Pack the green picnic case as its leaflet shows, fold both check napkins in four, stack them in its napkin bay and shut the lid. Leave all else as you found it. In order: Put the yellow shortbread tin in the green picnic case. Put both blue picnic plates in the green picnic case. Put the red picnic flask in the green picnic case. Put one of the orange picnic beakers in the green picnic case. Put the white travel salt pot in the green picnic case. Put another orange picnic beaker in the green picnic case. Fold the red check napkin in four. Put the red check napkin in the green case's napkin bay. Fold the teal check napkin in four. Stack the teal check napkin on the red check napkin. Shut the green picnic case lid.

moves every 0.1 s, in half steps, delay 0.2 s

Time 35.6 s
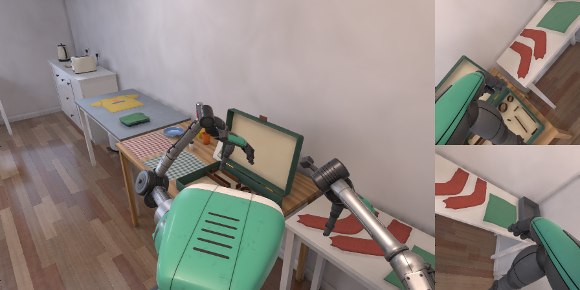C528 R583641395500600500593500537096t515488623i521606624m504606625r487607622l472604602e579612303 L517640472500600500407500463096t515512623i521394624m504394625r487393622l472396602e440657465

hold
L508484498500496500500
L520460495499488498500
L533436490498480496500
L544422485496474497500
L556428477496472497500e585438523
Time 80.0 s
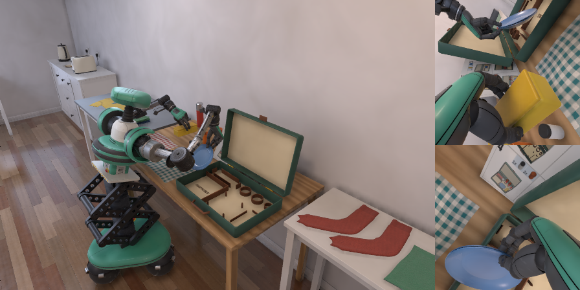C528 R487698613456582464563557553001t515539624i524554624m506556623r490543556l478542551e457681551 L447701688541590511440517578055t516489625i525419626m506418626r490457556l478458551e356696751

B499494500
B498493500
L500498500 B498492500
B498492500
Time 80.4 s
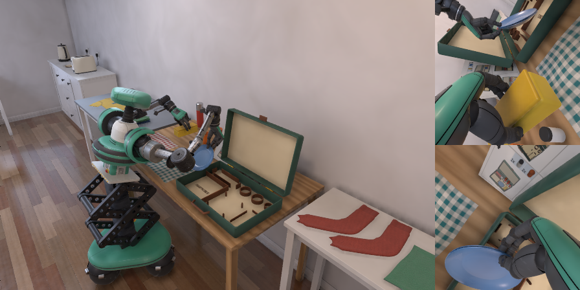C528 R488697611456582464563557553001t515539624i524554624m506556623r490543556l478542551e458681550 L447701686541590511440517578055t516489625i525419626m506418626r490457556l478458551e357696750

B498490500
B497490500
B497490500
B498490500
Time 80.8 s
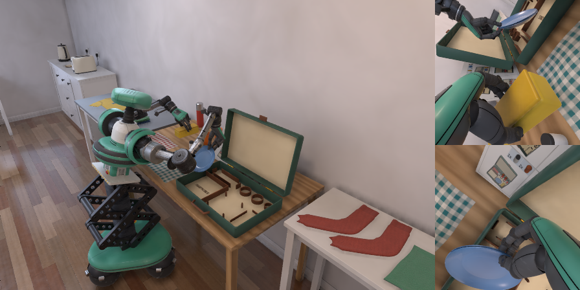C528 R489697608456582464563557553001t515539624i524554624m506556623r490543556l478542551e460681546 L449701683541590511440517578055t516489625i525419626m506418626r490457556l478458551e358696746

B498489500
B498490500
B497490500
B498491500
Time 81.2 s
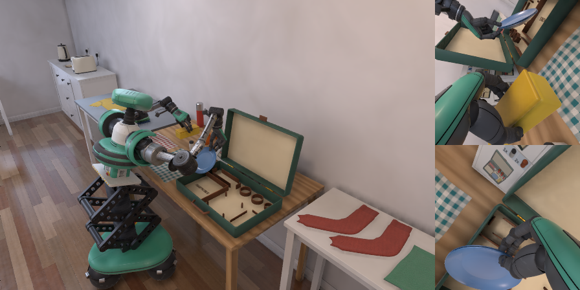C528 R491698604456582464563557553001t515539624i524554624m506556623r490543556l478542551e462681542 L451701679541590511440517578055t516489625i525419626m506418626r490457556l478458551e360696742

B498492500
B498494500
B498495500
B499496500
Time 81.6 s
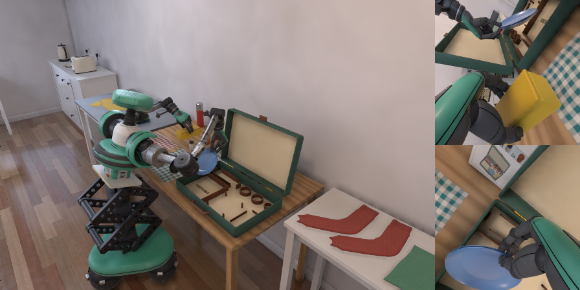C528 R493698600456582464563557553001t515539624i524554624m506556623r490543556l478542551e463681539 L453701675541590511440517578055t516489625i525419626m506418626r490457556l478458551e362696739

B500497500
hold
B500499500
B499498500
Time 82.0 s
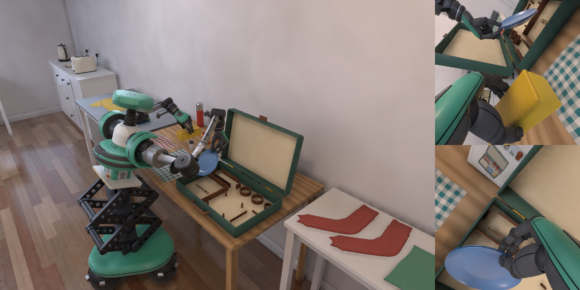C528 R494698599456582464563557553001t515539624i524554624m506556623r490543556l478542551e464681537 L453701674541590512440517578055t516489625i525419626m506418626r490457556l478458551e363696737

Rt503526488 B499497500
B499495500
B499494500
B498493500
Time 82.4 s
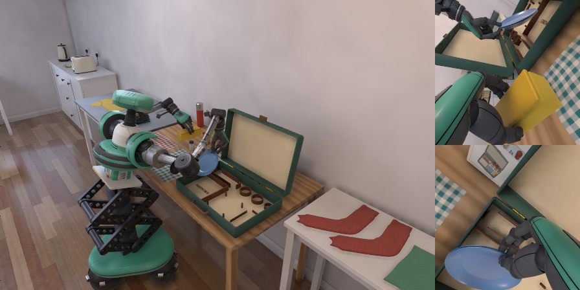C528 R494697598456582464563557553001t515539624i524554624m506556623r490543556l478542551e464681536 L454701673541590511440517578055t516489625i525419626m506418626r490457556l478458551e363696736

B498492500
B498491500
B498491500
B497490500
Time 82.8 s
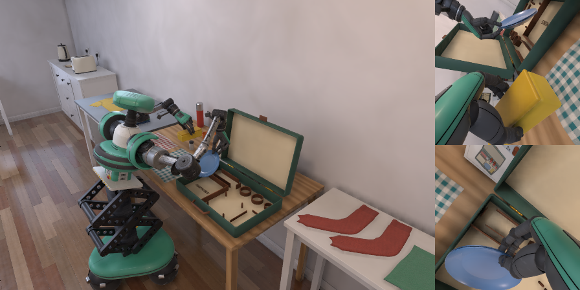C528 R495697595456582464563557553001t515539624i524554624m506556623r490543556l478542551e466681534 L455701670541590511440517578055t516489625i525419626m506418626r490457556l478458551e364696734

B497489500
B498489500
B498490500
B498490500
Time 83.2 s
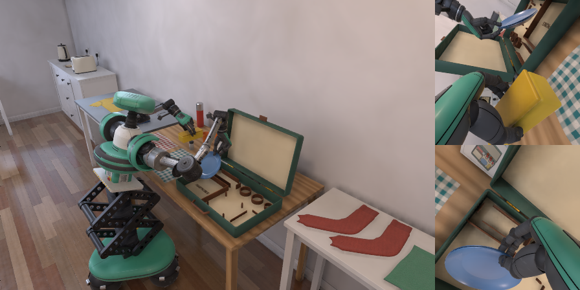C528 R497698592456582464563557553001t515539624i524554624m506556623r490543556l478542551e467681530 L457701667541590511440517578055t516489625i525419626m506418626r490457556l478458551e366696730

B498491500
B498491500
B498492500
B498493500
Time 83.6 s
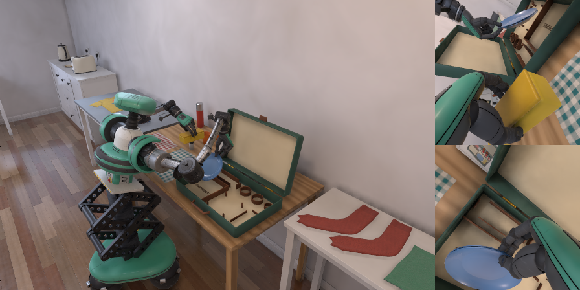C528 R499698588456582464563557553001t515539624i524554624m506556623r490543556l478542551e469681526 L459701663541590511440517578055t516489625i525419626m506418626r490457556l478458551e368696726

B498495500
Ri497490496 B499496500
hold
hold
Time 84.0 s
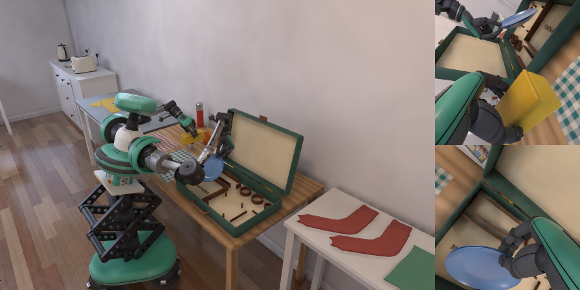C528 R500698585456582464563557553001t515539624i524554624m506556623r490543556l478542551e471681523 L460701660541590511440517578055t516489625i525419626m506418626r490457556l478458551e369696723

B500499500
B499498500
B499497500
B499495500
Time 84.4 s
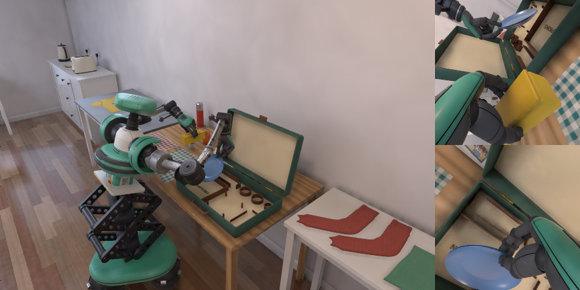C528 R501697585456582464563557553001t515539624i523555625m506556623r490543556l478542551e471681523 L460701660541590511440517578055t516489625i525419626m506418626r490457556l478458551e370696723

B499493500
B498493500
B498492500
B498491500
